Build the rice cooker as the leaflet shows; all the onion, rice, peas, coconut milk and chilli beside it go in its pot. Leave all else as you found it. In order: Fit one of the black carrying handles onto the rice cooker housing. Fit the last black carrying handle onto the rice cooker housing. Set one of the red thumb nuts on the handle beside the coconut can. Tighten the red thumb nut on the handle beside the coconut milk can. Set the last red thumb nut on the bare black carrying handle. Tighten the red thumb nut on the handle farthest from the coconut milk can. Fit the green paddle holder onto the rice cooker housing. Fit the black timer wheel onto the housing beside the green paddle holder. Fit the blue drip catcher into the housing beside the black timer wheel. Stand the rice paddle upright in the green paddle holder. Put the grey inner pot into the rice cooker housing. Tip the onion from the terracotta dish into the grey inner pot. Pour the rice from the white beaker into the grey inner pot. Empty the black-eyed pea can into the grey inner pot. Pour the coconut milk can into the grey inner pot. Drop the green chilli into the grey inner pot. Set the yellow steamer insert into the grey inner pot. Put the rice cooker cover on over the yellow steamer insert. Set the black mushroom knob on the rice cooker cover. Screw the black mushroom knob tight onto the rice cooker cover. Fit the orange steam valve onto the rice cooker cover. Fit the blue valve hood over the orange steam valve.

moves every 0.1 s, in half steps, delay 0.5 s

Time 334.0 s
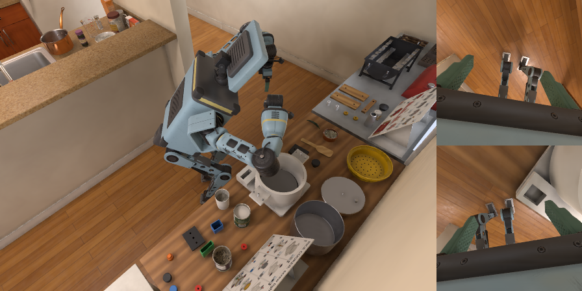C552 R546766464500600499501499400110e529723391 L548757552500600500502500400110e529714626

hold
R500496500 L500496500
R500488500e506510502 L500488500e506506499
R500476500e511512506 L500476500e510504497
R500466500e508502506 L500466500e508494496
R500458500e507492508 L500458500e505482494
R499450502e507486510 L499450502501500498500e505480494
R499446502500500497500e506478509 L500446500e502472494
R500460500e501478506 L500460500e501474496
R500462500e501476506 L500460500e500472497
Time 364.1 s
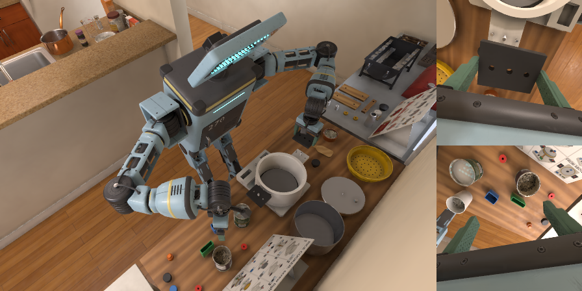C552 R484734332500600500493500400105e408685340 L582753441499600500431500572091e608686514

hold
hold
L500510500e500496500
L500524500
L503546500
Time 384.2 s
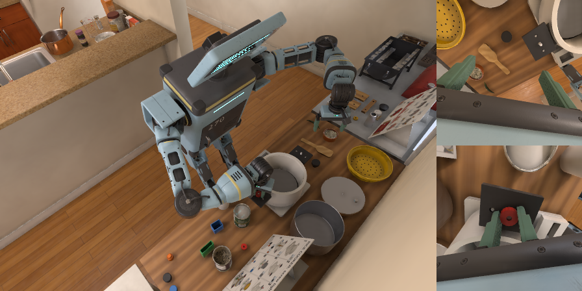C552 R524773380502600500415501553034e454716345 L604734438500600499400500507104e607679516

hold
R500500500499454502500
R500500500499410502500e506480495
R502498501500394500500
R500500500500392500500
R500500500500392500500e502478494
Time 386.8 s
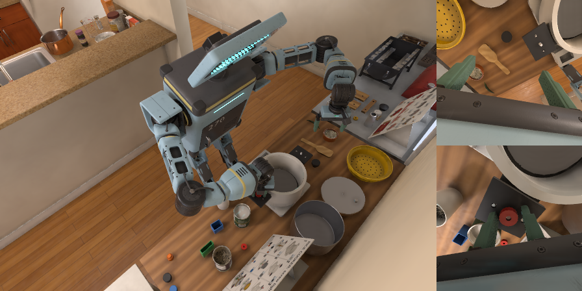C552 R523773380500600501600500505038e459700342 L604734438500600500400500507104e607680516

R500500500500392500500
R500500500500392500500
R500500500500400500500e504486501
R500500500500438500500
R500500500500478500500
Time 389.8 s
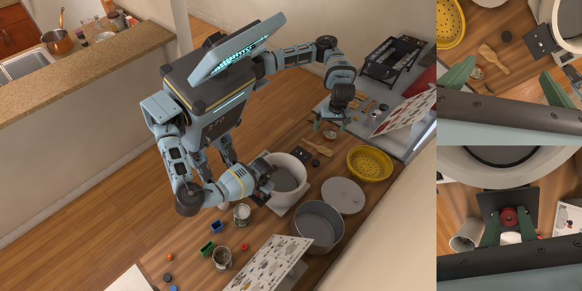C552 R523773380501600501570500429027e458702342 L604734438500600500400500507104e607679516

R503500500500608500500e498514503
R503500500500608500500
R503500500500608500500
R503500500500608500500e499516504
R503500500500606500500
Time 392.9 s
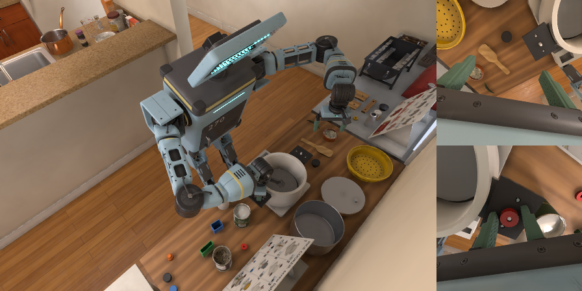C552 R523773380501600501500501400038e457706342 L604734438500600500400500507104e607680516

R500500500500392500500e506484499
R500500500500392500500
R500500500500390500500
R500500500500392500500e506484499
R500500500500392500500
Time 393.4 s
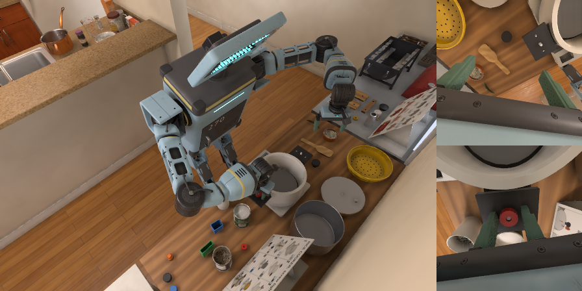C552 R523773380501600501585500447038e458702342 L604734438500600500400500507104e607679516

R500500500500392500500
R500500500500392500500
R500500500500392500500e504484501
R500500500500390500500
R500500500500390500500
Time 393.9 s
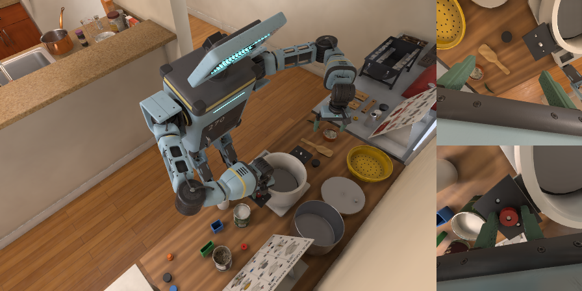C552 R523773380501600501585499552038e459697342 L604734438500600500400500507104e608680516

R500500500500400500500
R500500497500438500500
hold
R500500500500496500500
R500500500500500500462
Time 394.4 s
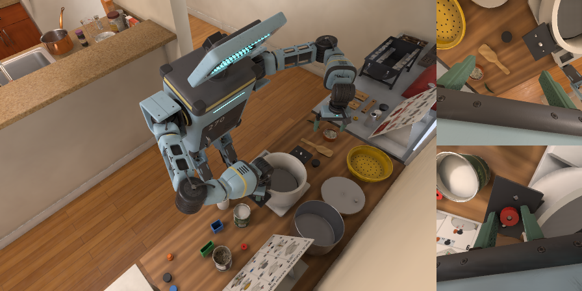C552 R523773380501600501511499599038e460695342 L604734438500600500400500507104e607679516

hold
hold
hold
R501500498498508499500
R501500498498546499500e502496501
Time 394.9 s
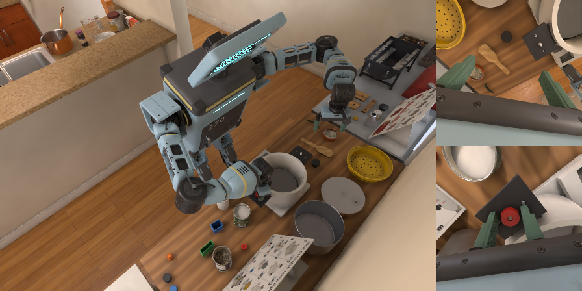C552 R523773380501600501473500596038e460694342 L604734438500600500400500507104e607679516

R501500498500586500500
R501500498499604502500
R501500498499608502500
R501500498500608500500e498508499
R501500498500608500500
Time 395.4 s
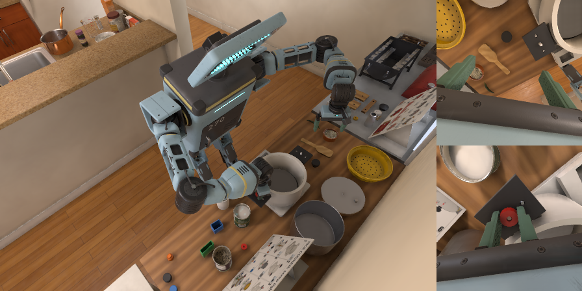C552 R523773380501600501487499599026e460694342 L604734438500600500400500507104e607679516

R501500498499610502500
R501500498499610502500
R501500498499608502500e499510502
R501500498499610502500
R501500498499610502500
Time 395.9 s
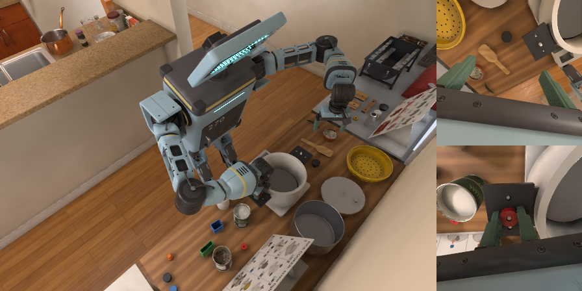C552 R523773380501600501575499566026e459697342 L604734438500600500400500507104e607680516

R501500498499610502500
R501500498500608500500e499510502
R501500498500606500500
R501500498500608500500
R501500498500610500500
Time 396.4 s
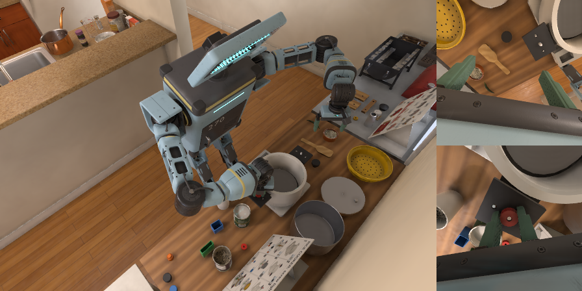C552 R523773380501600501596500471026e458701342 L604734438500600500400500507104e607679516

R501502498500608500500e499512502
R501502498500610500500
R501502498500610500500
R501502498500608500500
R500502500500608500500e498514503
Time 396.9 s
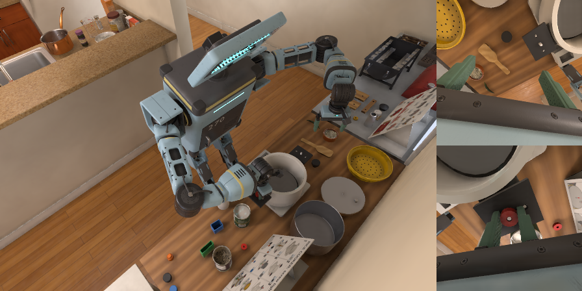C552 R523773380501600501537501407026e457704342 L604734438500600500400500507104e607679516

R500502500500608500500
R502502501500608500500
R502502501500608500500
R502502501500608500500e499518504
R502502501500610500500
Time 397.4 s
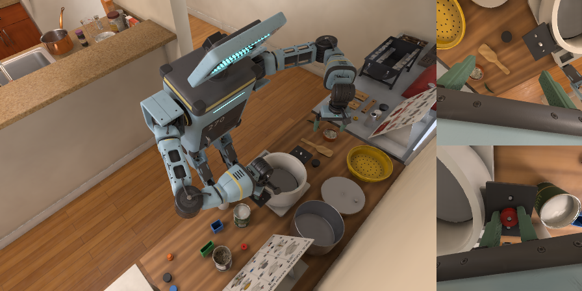C552 R523773380502600501433501426026e456709343 L604734438500600500400500507104e607679516

R502502501500608500500
R503502502501602498500e498518506
R503502502501566498500
hold
R503502500500508500500
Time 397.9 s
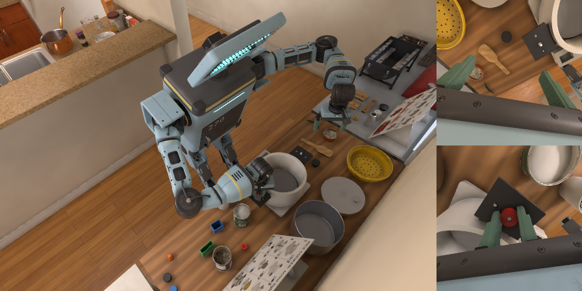C552 R523773380501600500401501517026e455714344 L604734438500600500400500507104e607680516

hold
R503502500500502500513
hold
R500500500500500500500
R497492500
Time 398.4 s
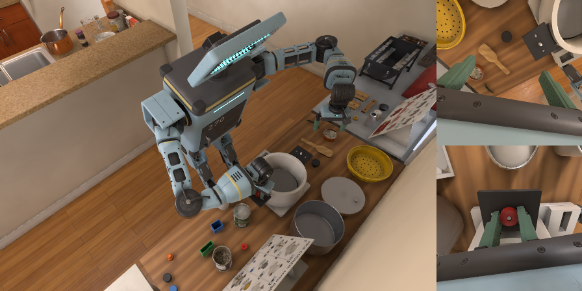C552 R523773380501600500420500560027e455716345 L604734438500600500400500507104e607679516

R497478500
R498456496500498500500
R495444486500498500514
R484470455500496500500
R471506425500492500500
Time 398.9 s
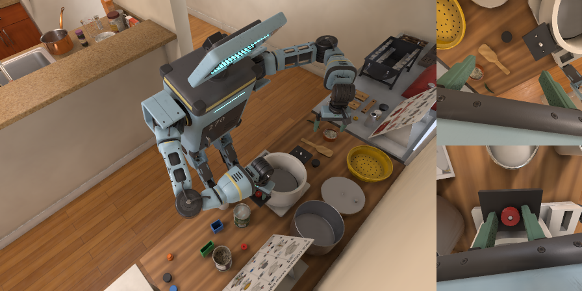C552 R523773380501600500421500561040e455716345 L604734438500600500400500507104e607679516

R462530411502490501500
R462538408500490500500e436496489
R465542411500492500500e443496492
R465544413500492500500e451502495
R466552416500492500500e456508499
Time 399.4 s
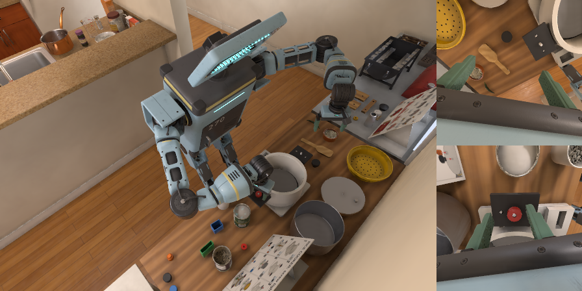C552 R520765371501600500418501558054e448712341 L604734438500600499400500507104e607679516

R467554417500492500500
R472552428500492500500
R475548443500494500500
R485534461498496499500
R491520476
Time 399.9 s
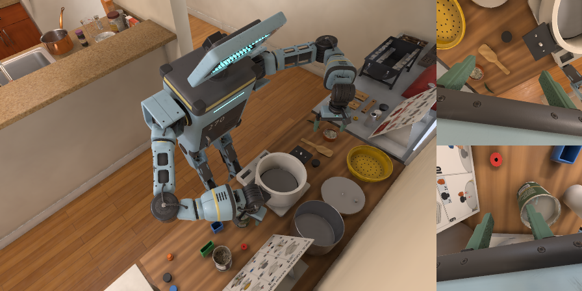C552 R510777347501600500414500551054e434712340 L604734438500600500400500507104e607679516

R497508490
hold
hold
hold
R500500500
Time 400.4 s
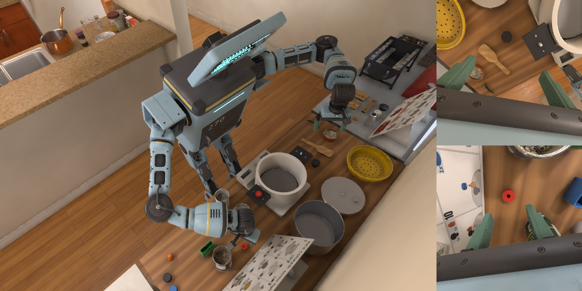C552 R504788333501600500411501547054e429715341 L604734438500600500400500507104e607679516

R500502500
R500512500
R500524500
R500546500
R500564500500498500500
R499568502e514524508
R500558500
R500542500500500500500
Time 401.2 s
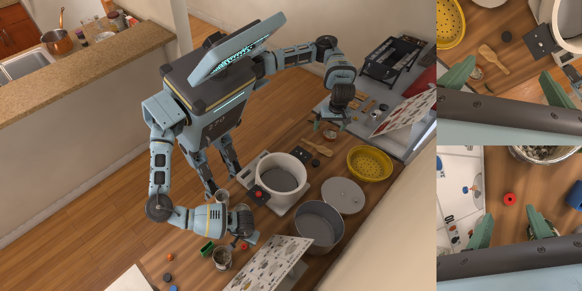C552 R504790333501600500412501547054e430716341 L604734438500600500400500507104e607679516

R500528500
R498514499
hold
hold
R500498500500500500460
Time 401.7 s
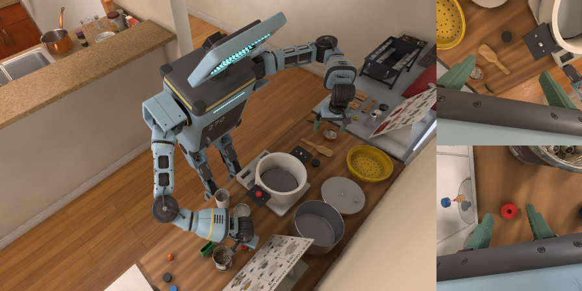C552 R504805333500600500411500546054e433723343 L604734438500600500400500507104e607679516

R500498500500500500460
R500500500500500500460
R500500500500500500460
hold
hold
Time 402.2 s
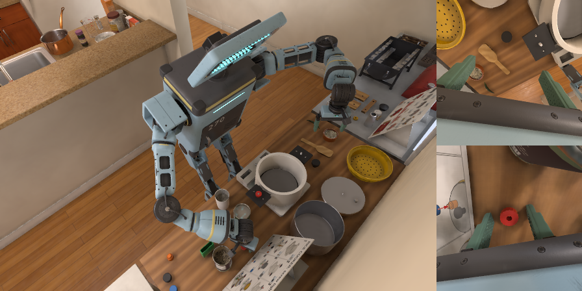C552 R503808333500600500411500546054e433723344 L604734438500600500400500507104e607679516

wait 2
R500490500
R500476500
R500454500
R500436500
R501416498
R500406500e486454485
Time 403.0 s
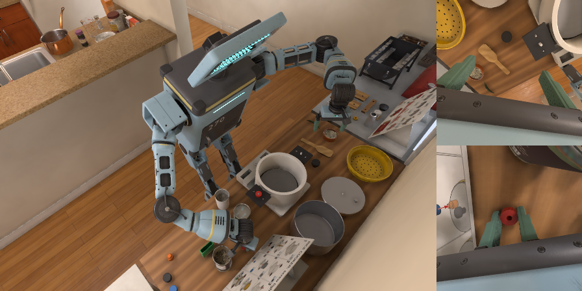C552 R503808333500600500411500546026e433723344 L604734438500600500400500507104e607679516

R500398500
R500398500
R500408500
R500420500
R500444500
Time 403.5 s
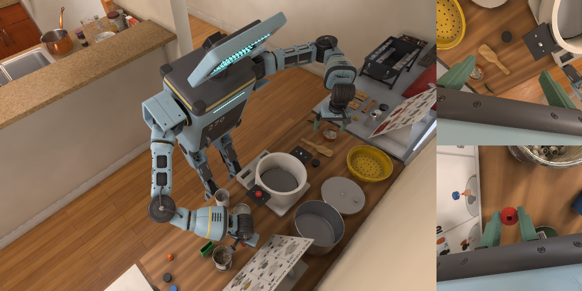C552 R504791333501600500411501546026e429715340 L604734438500600500400500507104e607679516

R500468500
R500486500
hold
hold
hold
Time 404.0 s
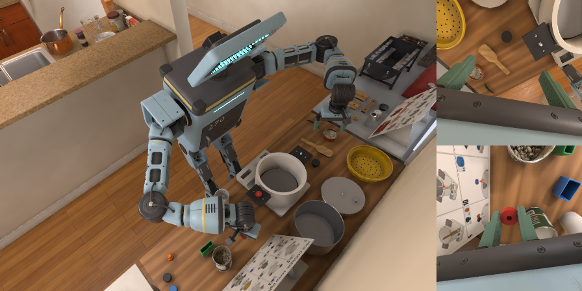C552 R504768333501600500411501546026e427707338 L604734438500600500400500507104e607679516

B499502500
B497507501
B494513502
B491520503
B488526503
B486531503
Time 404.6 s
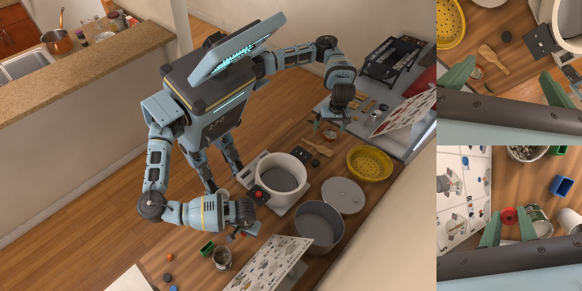C552 R504764333501600500411500546026e427705338 L604734438500600500400500507104e608679516

B485533503
B484534504
B484533504
R500500500 B486530504
B488526503
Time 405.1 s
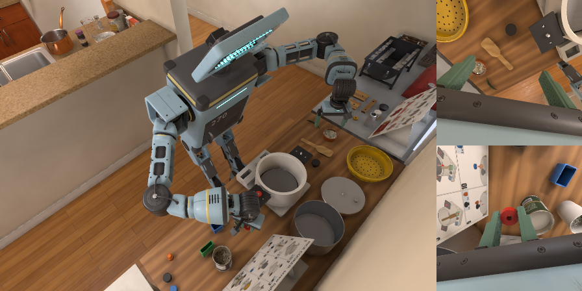C552 R509764343501600500411500545026e434705349 L609734449500600500400500506104e612679529

B491521502
B493515502
B496508501
hold
hold
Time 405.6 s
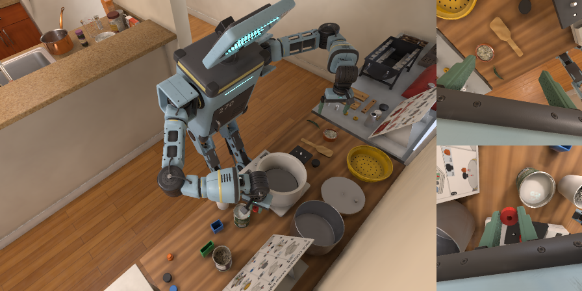C552 R518764360500600500410500544026e441705363 L616734467500600499400500505104e618679545

hold
hold
hold
hold
hold
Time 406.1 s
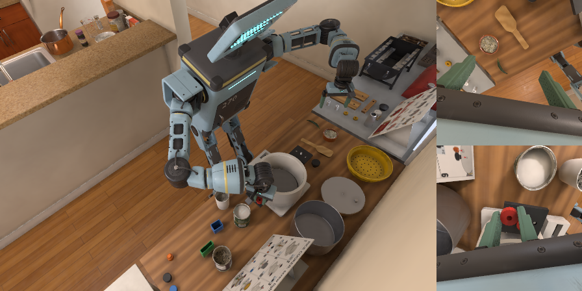C552 R522764367500600500410500543026e445705370 L620734475500600499400500505104e621679552

hold
R505498506500494500500
R510496513500486500500
R522492524500472500500
R532490534500458500500
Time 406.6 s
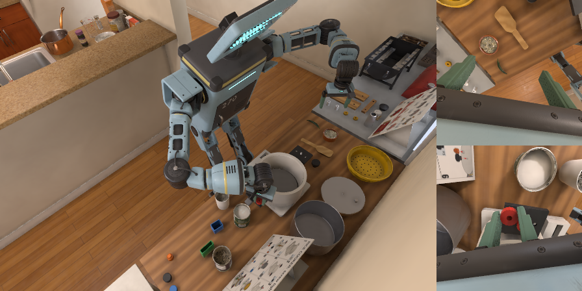C552 R522764367500600500410500543026e445705370 L619734474500600500400500505104e621679552

R542486547500444500500
R549482557500434500500
R555480564500426500500e561488506
R558480566500422500500e567486508
R558480566500422500500e569488512
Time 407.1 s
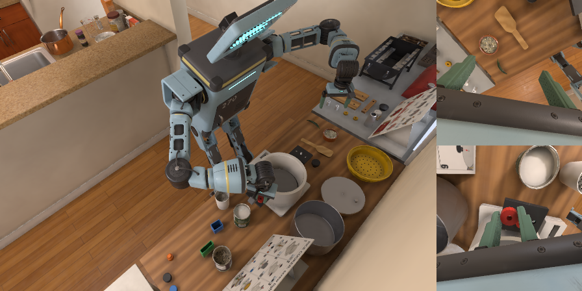C552 R525763370501600500404501529026e449705370 L619734474500600500400500505104e621679552

R558482566502422501500e571492516
R559480565501422498500e570488520
R558484566501422498500
R558488566500422500500
R556492568500422500500
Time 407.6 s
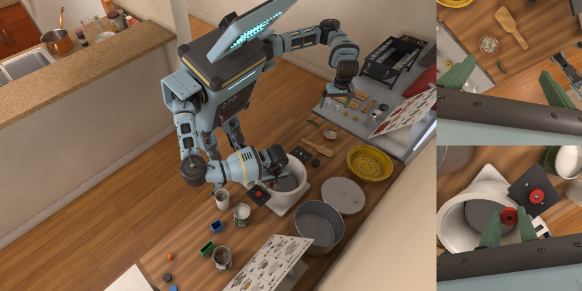C552 R538758385501600500404501471026e462703371 L619734474500600500400500505104e621679552

R558494566500422500500
R559496565500422500500
R559498565501422498500e566488542
R558498566501422498500
R556496565498424499500
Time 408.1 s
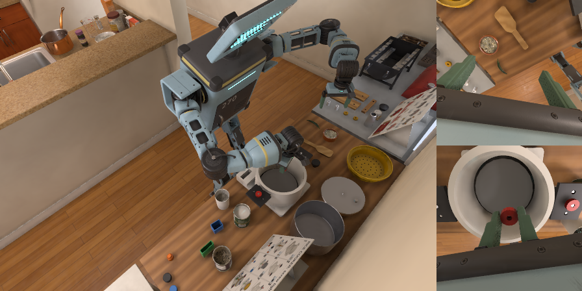C552 R555754405500600501455501411026e485701379 L619734474500600500400500505104e621679552

R554496561498428499500
R546498552501438498500
R536500542501450498500
R524500528500466500500
R515500516500480500500
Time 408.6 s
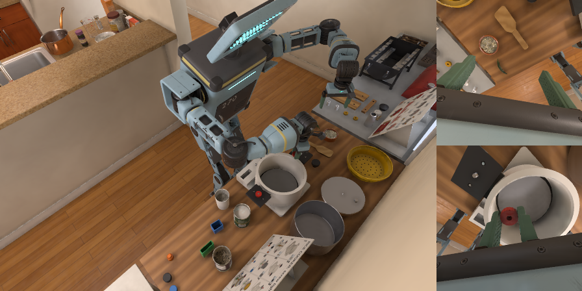C552 R570753421500600501519501402026e500699389 L620734474500600500400500505104e621679552

R507500508500490500500
hold
hold
R498510499
R500522500
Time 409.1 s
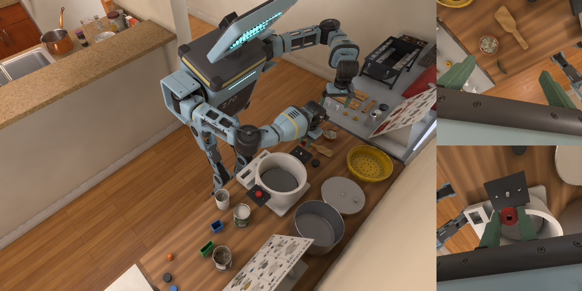C552 R581752434500600501565500424026e511698400 L620734474500600500400500505104e621679552

R499542502e499514502
R499554502
R500556500
R500550500
R500538500
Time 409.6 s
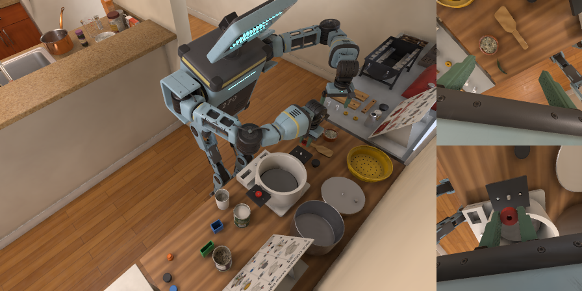C552 R582753434501600501568500427026e512698401 L619734474500600500400500505104e621679552

R499526502
R500518500
R500514500
R500514500
R500514500
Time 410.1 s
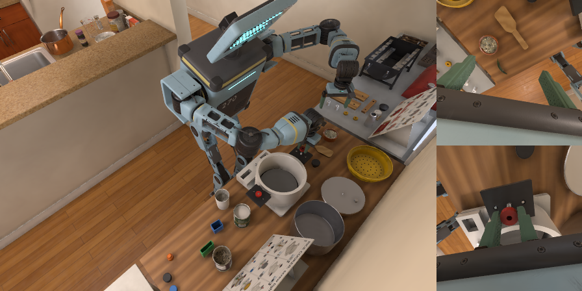C552 R581767435500600501568500427026e512705403 L620734474500600500400500505104e621679552

hold
hold
R500504500500542500500
R500502500500586500500
R500502500500602500500e500506500
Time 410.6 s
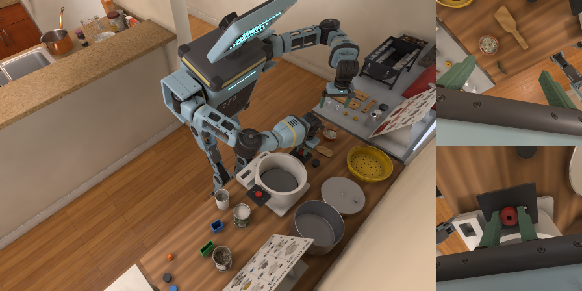C552 R581771435500600501568500427027e511707403 L620734474500600500400500505104e621679552

R500502500500606500500
R500502500500606500500
R500502500500604500500
R500502500500604500500e498510503
R500502500500604500500
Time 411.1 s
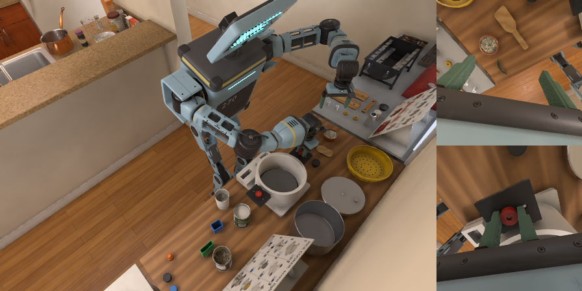C552 R581772435501600501544500410026e511709404 L619734474500600500400500505104e621679552

R500502500500604500500
R502502501500604500500
R502502501500604500500e499510504
R502502501498604499500
R502502501500606500500
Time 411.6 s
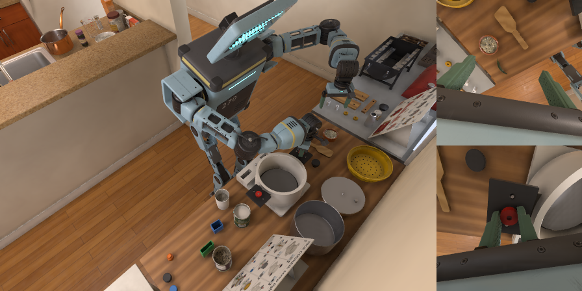C552 R581772435500600501451501413026e511711404 L619734474500600500400500505104e621679552

R502502501500604500500
R502502501500604500500e498514506
R502502501500596500511
R502502501500562500500
hold
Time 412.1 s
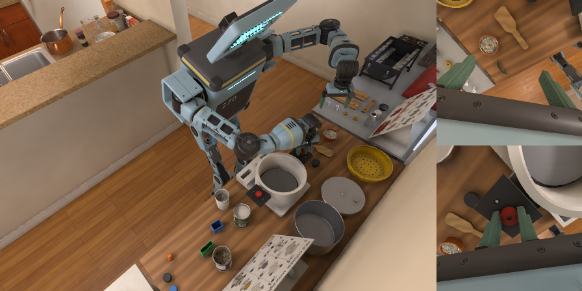C552 R581772435501600501400501501026e510716405 L619734474500600500400500505104e621679552

hold
R503502500500500500500
hold
R500500500500492500500
R497498500500454500500
